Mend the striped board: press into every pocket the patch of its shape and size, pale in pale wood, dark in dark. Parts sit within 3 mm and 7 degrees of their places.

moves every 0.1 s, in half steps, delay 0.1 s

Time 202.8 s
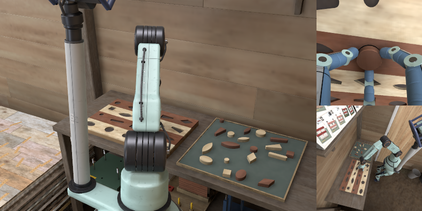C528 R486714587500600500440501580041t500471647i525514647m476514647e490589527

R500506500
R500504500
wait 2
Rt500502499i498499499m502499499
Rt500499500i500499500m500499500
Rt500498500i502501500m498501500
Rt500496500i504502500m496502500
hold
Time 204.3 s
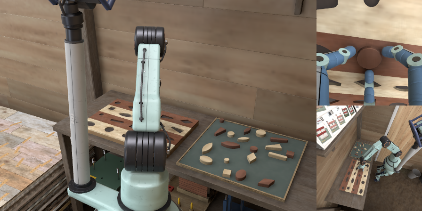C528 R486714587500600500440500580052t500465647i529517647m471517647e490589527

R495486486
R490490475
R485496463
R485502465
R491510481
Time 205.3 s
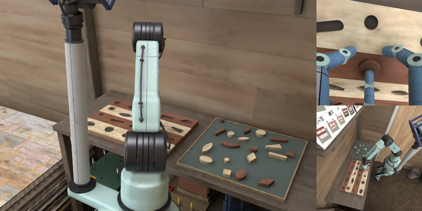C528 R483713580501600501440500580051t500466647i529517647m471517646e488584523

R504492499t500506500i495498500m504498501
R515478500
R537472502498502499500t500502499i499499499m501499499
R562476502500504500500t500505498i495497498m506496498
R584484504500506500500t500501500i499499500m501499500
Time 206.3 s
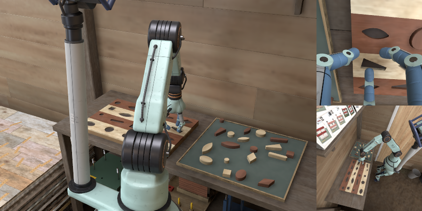C528 R518707581500600499446500584040t500472647i525514647m476514647e505584520

R605500503501506498500
R605500503501506498500
R607500504501506498500
R607500504501506498500
R607500504500506500500
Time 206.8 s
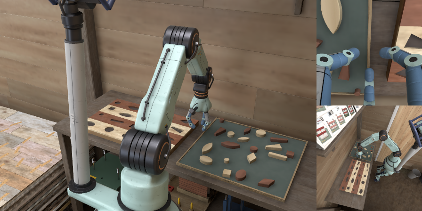C528 R547707582500600500451500587040t500472647i525514647m476514647e518590520

R605502503
R607502504501504498500
R600504504501506498500
R580504503499506498500
R556504500499504498500
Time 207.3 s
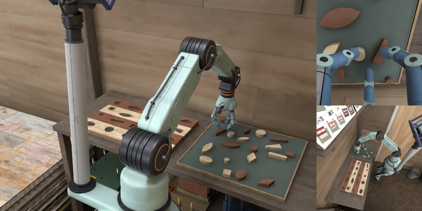C528 R573708583499600499455501589040t500472647i525514647m476514647e531601521

R527502501501502498500
R508502500
hold
hold
R499522502
R499544502
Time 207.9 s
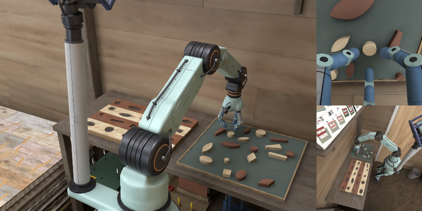C528 R577708583500600499456501590040t500472647i525514647m476514647e533603522

R499548502
R499536502
R500524500
R500516500
hold
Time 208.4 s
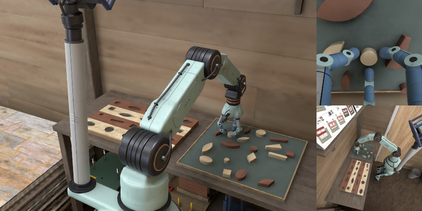C528 R577719583500600499456501590040t500472647i525514647m476514647e535608524

R500502500
hold
hold
Rt500506500i495497500m505497500
Ri491495500
Rt500506500i496498500m505497500
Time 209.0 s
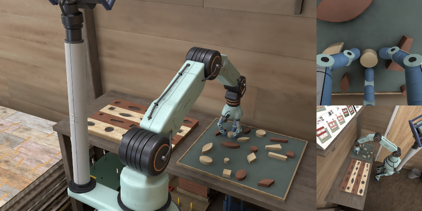C528 R577719583500600499456501590032t500477647i521512647m479512647e535608524

Rt500505500i495497500m505497500
Rt500503498i497498498m504498498
Rt500503498i495497497m505497497
R500498500
R500484500i496498498m504498498
R498468499i496498499
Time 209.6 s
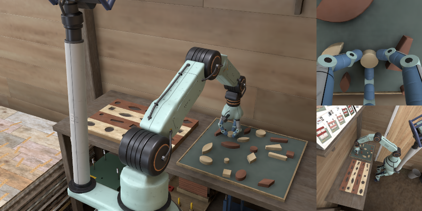C528 R577718583500600499456501590028t500478647i519511646m480511646e534608524

R484458500
R465458499
R442464499500498500500
R423476500
R406488502499496502500
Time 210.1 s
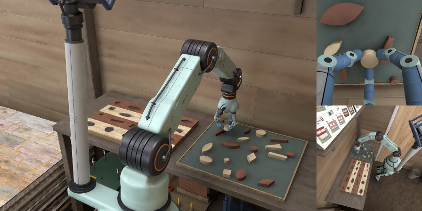C528 R568708583501600500455501589029t500478647i519511647m480511646e527597521

R398496502
R396500501500498500500
R394500501500498500500
R394500501499498502500
R392500500498496501500
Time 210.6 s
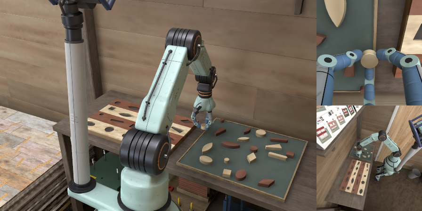C528 R540707583501600500453501588029t500478647i519511647m480511646e514588521

R392500500
R394500501500498500500
R395500499499498502500
R397500499499496502500
R396500501
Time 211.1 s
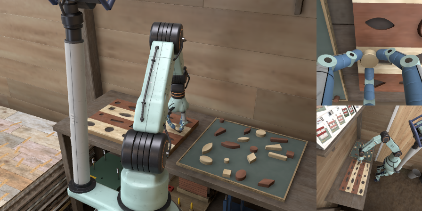C528 R511707583501600499450501587029t500478647i519511647m480511646e500584522

R394500501
R394500501499498502500
R394500501500496500500
R395500499500496500500
R392500500
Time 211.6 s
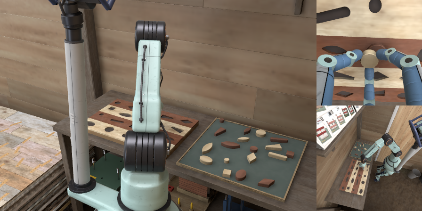C528 R483707584502600499448502585029t500478647i519511647m480511646e487583523

R394500501499498502500
R401500500499496502500
R419500501
R446500500
R473500499
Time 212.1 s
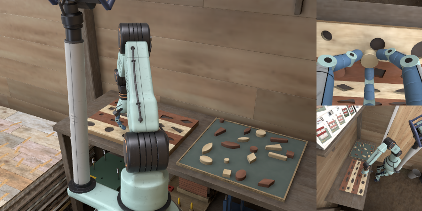C528 R457707584502600499446502584029t500478647i519511647m480511646e475585524

R492500500
hold
hold
R500514500
R501526498
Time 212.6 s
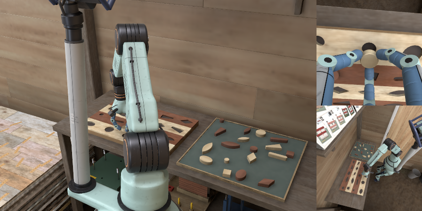C528 R455708584501600499446501584029t500478646i519511647m480511646e475586524

R501530498
R500524500
R500518500
R500512500
R500510500
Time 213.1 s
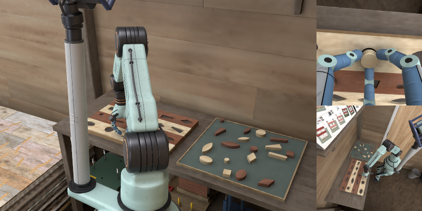C528 R455714583501600499446502584029t500478646i519511647m480511646e474589527

R500508500
hold
hold
hold
Rt500502499i498499499m501499499
Rt500499500i499500500m501500500
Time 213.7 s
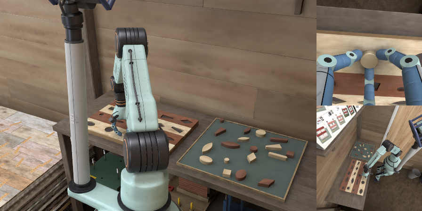C528 R455715583501600499446501584029t500478647i519511646m480511646e474589527

Rt500498500i502501500m498501500
Rt500497500i503502500m497502500
hold
Rt500498500
R500496500i502501500
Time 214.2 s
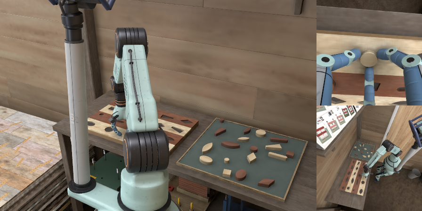C528 R455715583501600499446501584035t500474647i521512646m477513646e474589527

R500488500i502501501
R499484496
R494484490
R491490481
R487496472
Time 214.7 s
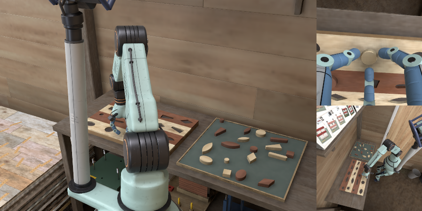C528 R454712581501600499446501584037t500474647i523513647m477513646e474587525

R486504474
R491508485
R497510495
R500508500
R500506500m500500501
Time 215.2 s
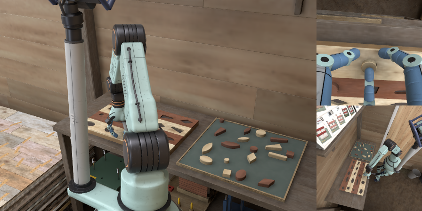C528 R452713578501600499446501584037t500474647i523513647m478513646e473586524

hold
hold
R505492497t500501500i498499499m500500501
R514478493t500504499i494497498m503499500
R535472486500502500500m503498499
R558476478500504500500t500503499m503498499
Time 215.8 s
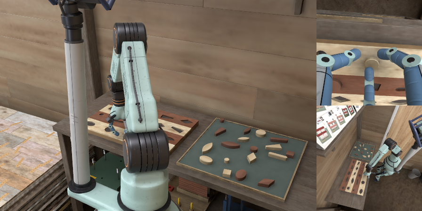C528 R456710576501600499447501585030t500477646i519511646m479512646e475582521

R581484470500504500500t500501500i500500501m501499500
R592490465500504500500t500502500i498499500m503498500
R599496462500504500500t500500501i499500500m501500500
R602500461498504499500t500502500i497498499m503499499
R600500460498504499500t500499501i502501501m499501501
